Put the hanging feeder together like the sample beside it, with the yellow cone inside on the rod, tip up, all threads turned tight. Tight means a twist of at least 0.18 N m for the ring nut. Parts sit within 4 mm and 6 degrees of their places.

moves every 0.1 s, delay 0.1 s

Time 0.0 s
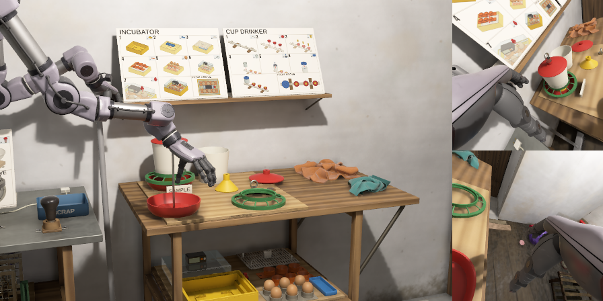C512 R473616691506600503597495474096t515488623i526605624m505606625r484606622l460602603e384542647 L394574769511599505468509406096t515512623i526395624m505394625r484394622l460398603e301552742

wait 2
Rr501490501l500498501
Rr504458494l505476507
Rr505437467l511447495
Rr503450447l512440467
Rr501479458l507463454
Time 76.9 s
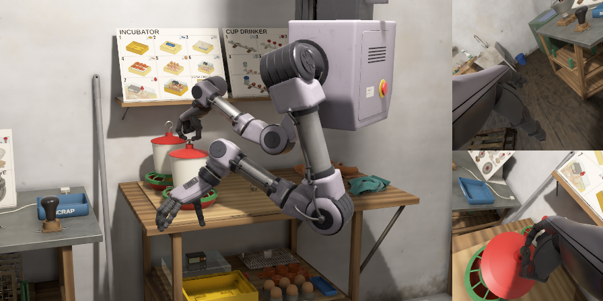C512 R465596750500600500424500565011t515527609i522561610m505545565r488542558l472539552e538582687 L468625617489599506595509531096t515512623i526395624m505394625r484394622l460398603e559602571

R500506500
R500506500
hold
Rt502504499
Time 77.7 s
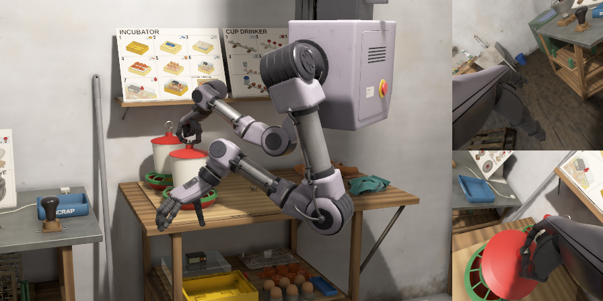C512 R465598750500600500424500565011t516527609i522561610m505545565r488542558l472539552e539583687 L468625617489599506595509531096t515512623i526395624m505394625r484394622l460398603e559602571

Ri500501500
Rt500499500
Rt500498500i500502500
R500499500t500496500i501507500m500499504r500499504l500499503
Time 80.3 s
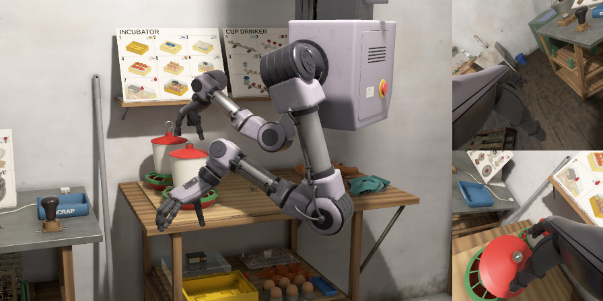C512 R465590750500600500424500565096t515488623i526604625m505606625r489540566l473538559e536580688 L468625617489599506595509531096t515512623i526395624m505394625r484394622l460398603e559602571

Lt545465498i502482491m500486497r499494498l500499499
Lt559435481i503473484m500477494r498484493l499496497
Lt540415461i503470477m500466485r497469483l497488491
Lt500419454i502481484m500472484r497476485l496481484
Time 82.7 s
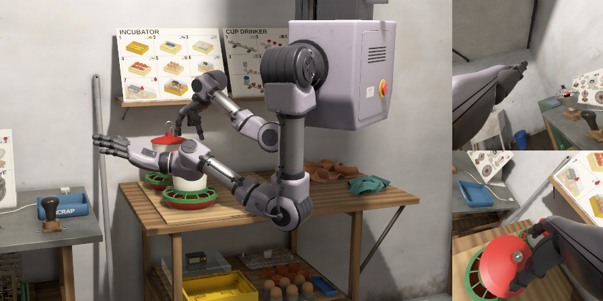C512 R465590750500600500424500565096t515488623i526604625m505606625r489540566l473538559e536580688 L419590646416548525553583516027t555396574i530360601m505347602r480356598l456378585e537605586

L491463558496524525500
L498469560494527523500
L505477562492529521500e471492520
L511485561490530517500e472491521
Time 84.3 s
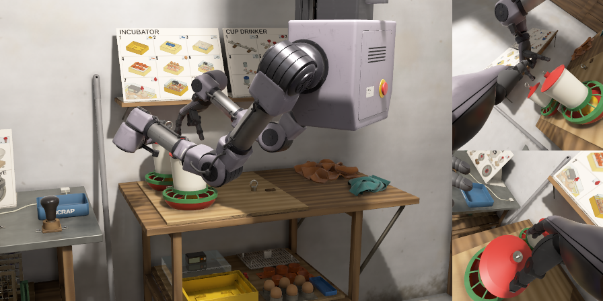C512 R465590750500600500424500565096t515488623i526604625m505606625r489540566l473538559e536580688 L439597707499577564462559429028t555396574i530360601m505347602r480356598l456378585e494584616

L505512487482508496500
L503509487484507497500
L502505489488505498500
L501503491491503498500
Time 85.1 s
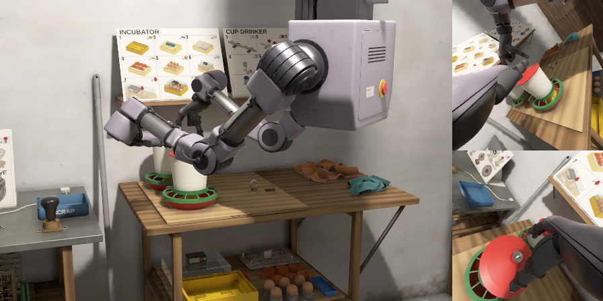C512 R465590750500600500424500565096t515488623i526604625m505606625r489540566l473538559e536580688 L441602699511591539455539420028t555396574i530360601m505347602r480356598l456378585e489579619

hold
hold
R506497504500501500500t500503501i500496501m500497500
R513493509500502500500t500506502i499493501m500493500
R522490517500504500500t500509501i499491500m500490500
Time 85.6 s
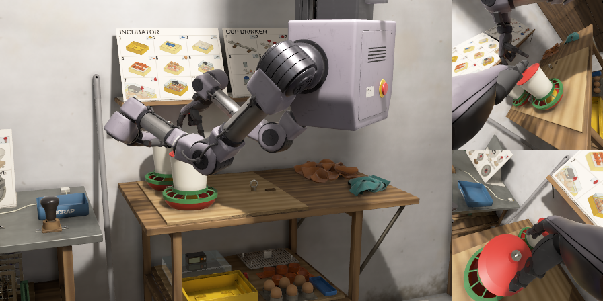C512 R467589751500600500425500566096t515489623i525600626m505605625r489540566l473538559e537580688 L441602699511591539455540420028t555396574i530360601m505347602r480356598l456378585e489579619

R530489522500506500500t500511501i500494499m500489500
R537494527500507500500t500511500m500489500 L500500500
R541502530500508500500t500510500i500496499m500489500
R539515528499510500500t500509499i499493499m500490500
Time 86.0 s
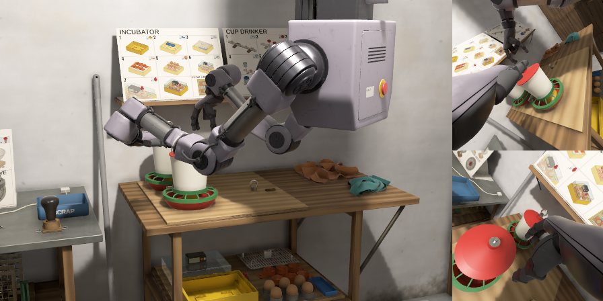C512 R480586762499600500431500572073t515503625i525592626m505591625r489540566l473538559e543583696 L441602699511591539455540420028t555396574i530360601m505347602r480356598l456378585e489579619

R536524525500512500500t500510500i499491500m500490500
R533532523500511500500t500510500i499490500m500495500
R530536521500509499500t500504500i499495500m500495500
R529538521500509499500t500502500i500495500m500496500
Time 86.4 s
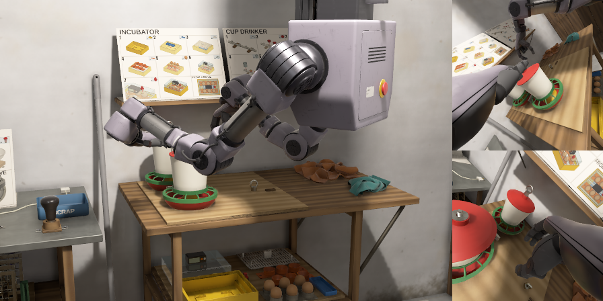C512 R495597772499600499443500582051t515515625i524580625m505580625r489540566l473538559e558589704 L441602699511591539455540420028t555396574i530360601m505347602r480356598l456378585e489579619

R530539521500509500500t500499500i500499500m500499500
R530539521500509500500t500505500i500497500m500498500r500500499l500500499
R529538520501509500500t500501500m500499500r500499500l500499500
R529539521501509500500t500501500i500499500r500499500l500499500
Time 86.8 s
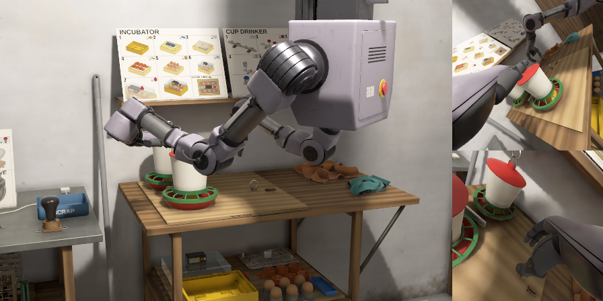C512 R508614781500600499454501589046t515517625i523577625m505577625r489540566l473538559e572593707 L441602699511591539455540420028t555396574i530360601m505347602r480356598l456378585e489579619

R529539520500508500500t500500499i500499500r500500501l500500501
R527535519500507500500t500501500
R523529516501507500500
R516521511501505500500
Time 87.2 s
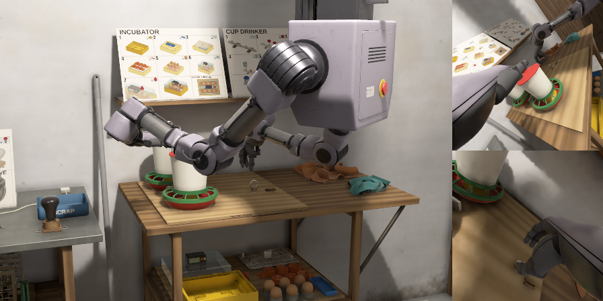C512 R521631791500600499466501594044t515517624i523576625m505576625r489540567l473537560e585595709 L441602699511591539455540420028t555396574i530360601m505347602r480356598l456378585e489579619

R510513507501503500500
R505507504
R502502501500501500500
hold
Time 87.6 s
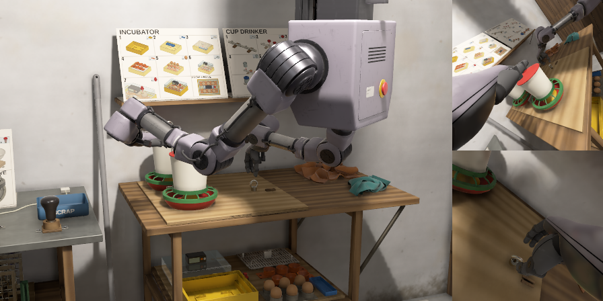C512 R524634793500600500469500595044t515518625i523576625m505576625r489540567l473537560e586595709 L441602699511591539455540420028t555396574i530360601m505347602r480356598l456378585e489579619

hold
R500507500t500502500i500498500m500498500
R500515500t500501500i500499500
R500523499t500510498i500495499m500496499r500500498l500500499
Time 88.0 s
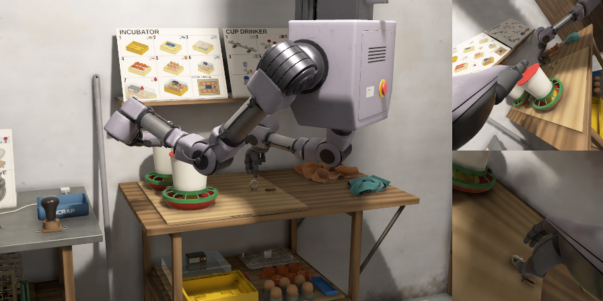C512 R524637793500600500469500595041t515519625i523575625m505575625r489540567l473537560e586595709 L441602699511591539455540420028t555396574i530360601m505347602r480356598l456378585e489579619

R500525499t500501500i500499500m500499500r500500499
R500522499t500504500i500498500m500498500
R500517499t501513497i499493499m500493498r500500498l500500498
R500514500t500501500i500499500m500499500r500500501l500500501
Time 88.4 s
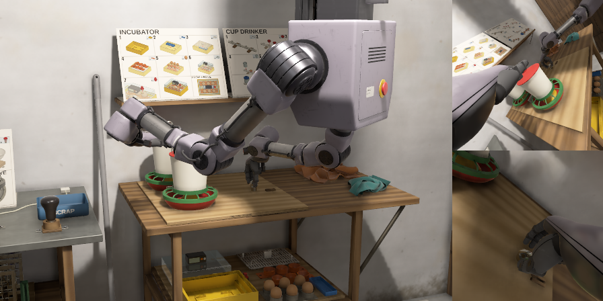C512 R524646792500600500469500595034t515523624i523572625m505573625r489540565l473537559e585595707 L441602699511591539455540420028t555396574i530360601m505347602r480356598l456378585e489579619

R500511500t500496501m500501501r500500501l500500501
R500506500t499491502
hold
hold
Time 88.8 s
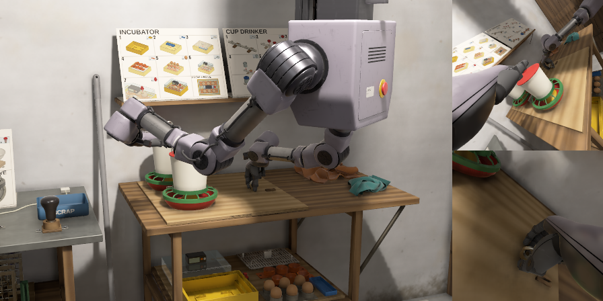C512 R524650792500600500469500595035t515522625i523572625m505572625r489540566l473537560e584596707 L441602699511591539455540420028t555396574i530360601m505347602r480356598l456378585e489579619

hold
Rt500506500i500497500m500496500
Rt500509500i499494500m500493500
Rt500512500i499491500m500490500
Rt500506500i499490500m500494500
Rt500505500i500495500m500494500
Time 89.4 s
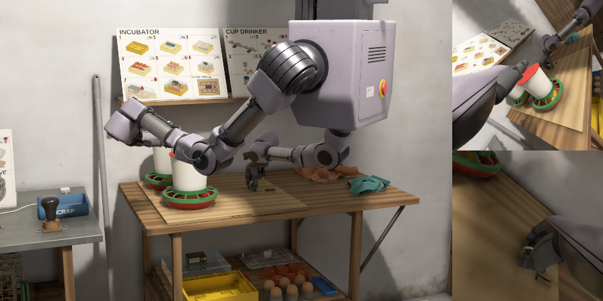C512 R524650792500600500469500595021t515530625i522566625m505565626r489540566l473537560e584596707 L441602699511591539455540420028t555396574i530360601m505347602r480356598l456378585e489579619

Rt500502499i500500499m500498499
Rt501514495i500496498m500493497r500500499l500500499
Rt503525490i499490496m500489494r500500497l500500497
Rt503528488i499487496m500486493
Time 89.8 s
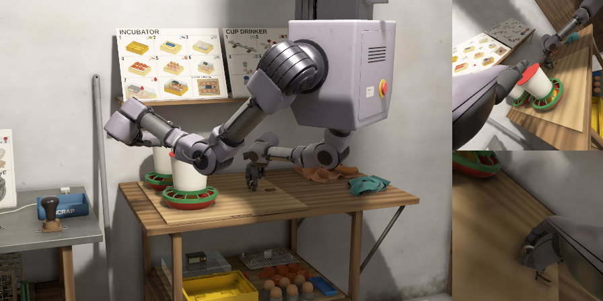C512 R524650792500600500469500595013t515534624i522561624m505563626r489540565l473537559e584596707 L441602699511591539455540420028t555396574i530360601m505347602r480356598l456378585e489579619

Rt503529487i499486495m500484492r500500497l500500497
Rm500483492r500500497l500500498
Rl500500498
Rt503527488i499488495m500484492r500500497l500500498
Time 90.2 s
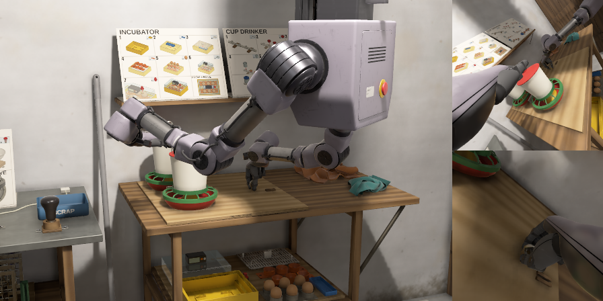C512 R524650792500600500469500595011t515535624i522560624m505563625r489540562l473538556e584596707 L441602699511591539455540420028t555396574i530360601m505347602r480356598l456378585e489579619

R500495500t503525489i499489496m500485493l500501498 L502501503
R499488500t503524490i499490496r500501497l500501498 L505504509
R498482499500498500500t503523491i499490497m500486494l500501498 L509507517
R495478497500495500500r500501498l500501498 L512509524499500500500
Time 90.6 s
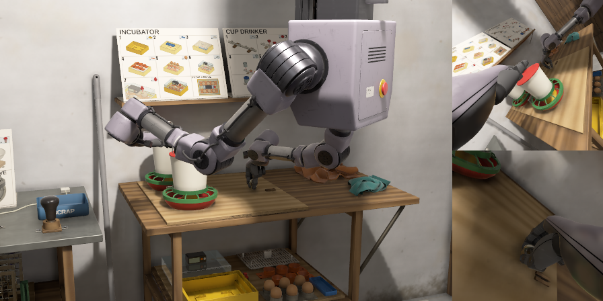C512 R524647792500600500469500595011t515535624i522560624m505563625r489540559l473538553e584596707 L442603700511591539455540420028t555396574i530360601m505347602r480356598l456378585e490579620

R490475493500489500500t502522491i499490497r500501499 L514511527499500501500
R484472488500481500500t502521492r500501499l500501499 L515512528
R478467484500474500500t502520492i499491496m500487494r500501499l500501499 L514511526
R473462480500469500500t502520493i499491497r500501499 L511510523
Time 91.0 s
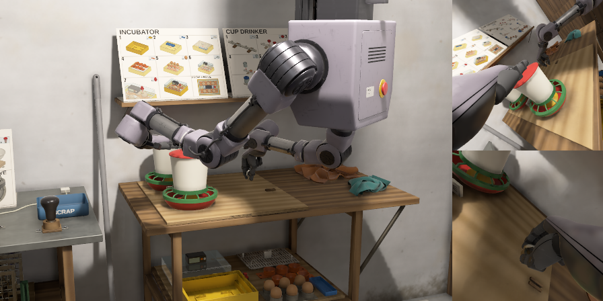C512 R518635788500600500450500587012t515535624i522560625m505563625r488542556l472540551e586595708 L449608713511592538455538419028t555396574i530360601m505347602r480356598l456378585e493574629

R470458479499467500500t502519493i499492497 L507511516
R470459478499467500500t502520492 L504512507
R470458478499466500500 L501513501
R471459478499467500500 L500512499
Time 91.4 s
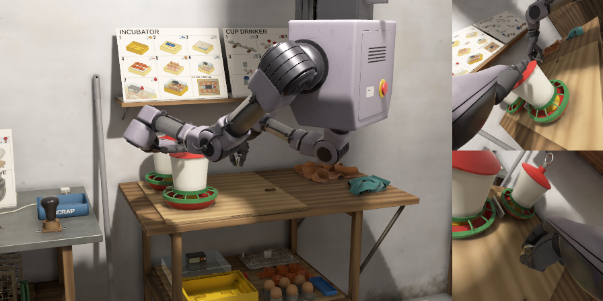C512 R508620780500600501419500559012t515535624i522560624m505563625r488543556l472540550e583593711 L451612718511592538455538419028t555396574i530360601m505347602r480356598l456378585e494572631

R469458478499467501500t502522492i499491497 L499510499
R468460478499468501500 L499509499
R467462476499467500500 L499509499
R466465475499466500500 L499509499
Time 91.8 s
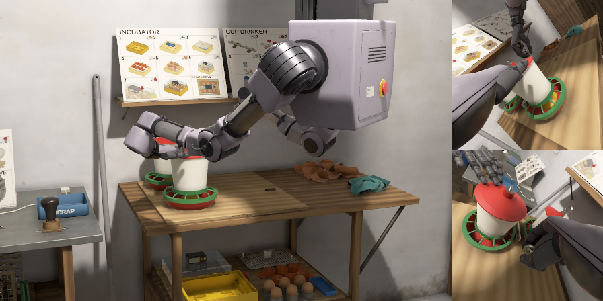C512 R495604771500600501401500515012t515535624i522560624m505563625r488543556l472540550e572587717 L451617718510592538455539420028t555396574i530359600m505347602r480356598l456378585e493572630

R464468474499466500500 L500509498i500498497
R463470473499467500500t502520492
R462472472499467500500 Li500499498m500503504
R463473471500467500500 Li500500499m500504505
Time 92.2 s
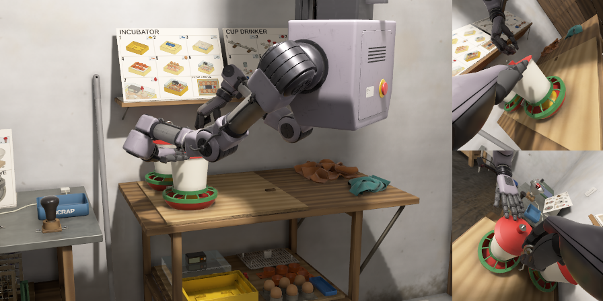C512 R478588758500600500408500461012t515535624i522560625m505563625r488543556l472540550e548571718 L451619718511591540455540420031t555396574i530356596m505344598r480356598l456378585e492572630

R468480475500470500500 Li500500499m500505506
R478494483500475500500 Li500501499
R488505490500481500500 Li500500499m500506506
R495510495500487500500 Li500500499m500506507
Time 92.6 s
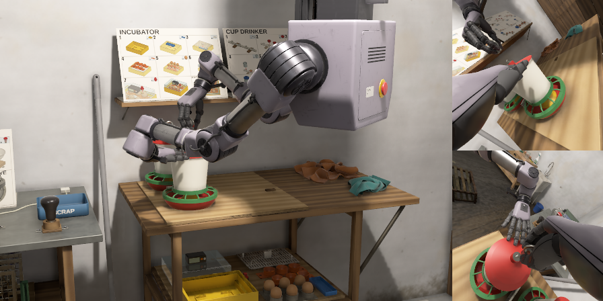C512 R467582749500600500430500429012t515535624i522560625m505563625r488543556l472540550e536560716 L451619718511591540455540420031t555396574i530356596m505344598r480356598l456378585e492572630

R499509498500493500500 Li500499497m500507508
R500504500 Li500499497m500506507
Li500498495m500508509
R501501500500500500500 Li500498495
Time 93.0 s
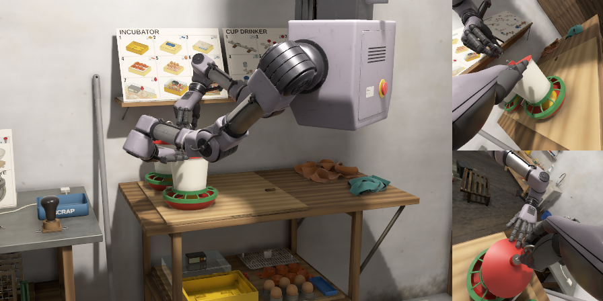C512 R466585748500600500439500421012t515535624i522560625m505563625r488543556l472540550e533557716 L451619718511591540455540420031t555396574i530356596m505344599r480356598l456378585e492572630

Li500497494m500509510
Li500497494
L500506499i500497494m500510511
L500509499i500499498
L500511498i500500501m500511512
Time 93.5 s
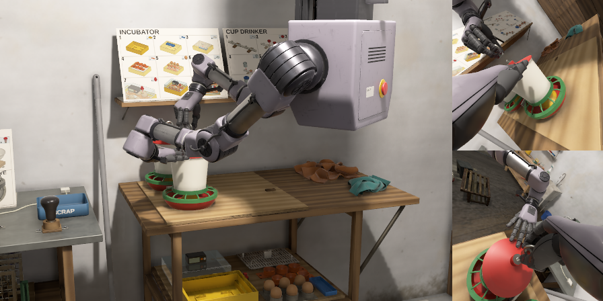C512 R466586748500600500439500421012t515535624i522560625m505563625r488543556l472540550e533557716 L451619718511591540455540420032t555396574i531354593m505344598r480356598l456378585e492572630

L500512498i500502502m500512513
L500512497i500502502
L500512497
L500512497i499504505m500514515
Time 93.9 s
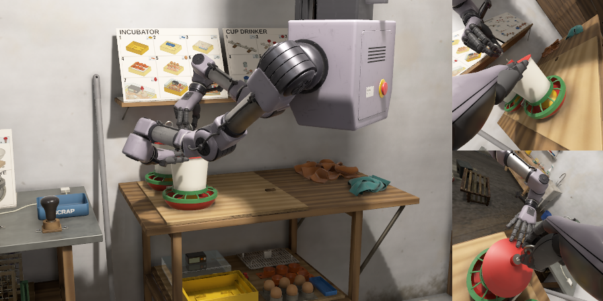C512 R466586748500600500439500421012t515535624i522560625m505563625r488543556l472540550e534557716 L450620718512590542455542421034t555396574i531353592m505342596r480354596l456378585e491572629

Li499506508m500515516
L501510497i499507509m500516517r500502503
Li499506507m500517518r500503504
Li499507508m500517519
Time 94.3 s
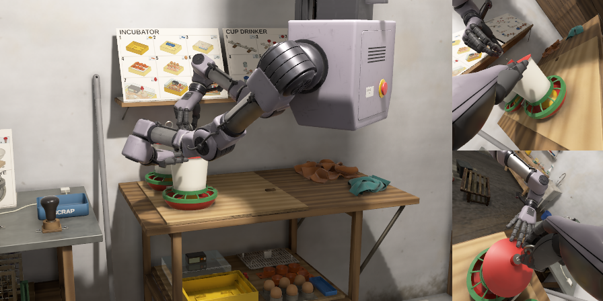C512 R466586748500600500439500421012t515535624i522560625m505563625r488543556l472540550e534557716 L450621718512590543455543422034t555396574i531353592m505342595r480354596l456378585e490571629

R501502500 L501512496i499508509m500518519r500502502
R501504500 L501514496m500519520r500502502
R502506500 L501515496i499508509m500521521r500502503
R502506499 L501515496r500503504
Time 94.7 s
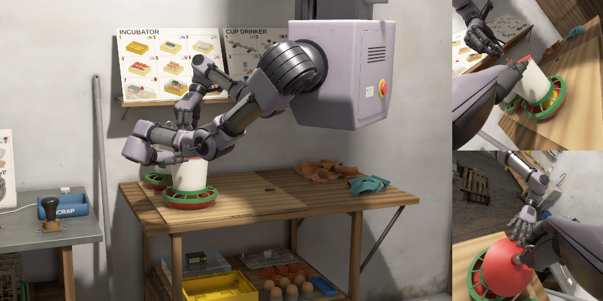C512 R466587749500600500439500421012t515535624i522560625m505563625r488543556l472540550e534557716 L450621719512589544455544422033t555396574i531353592m505342596r480354596l456378585e490571629

R502506499499500501500 L501516496i499509510m500522522r500503503
R502505500 L501516495m500523523r501505505
R502506500 L501516495i499510511m500524523r500504504
R501506499 L501517495i499510512m500525524
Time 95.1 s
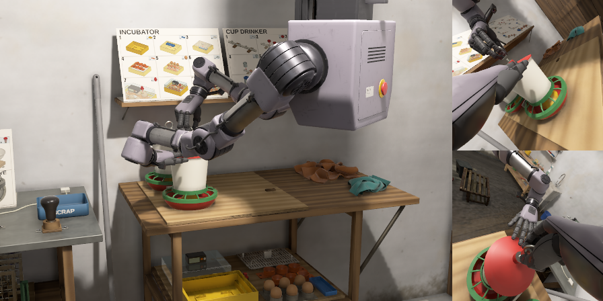C512 R466589749499600499439499421012t515535624i522560625m505563625r488543556l472540550e535558716 L450621719513589545455545423033t555396574i531353592m505342596r480355597l456378585e489571629

R501506498 Li499511512m500526524
R501505498 Li498512513m500527525
R501505498 Li498514515m500528525
R501504499 Lm500529526
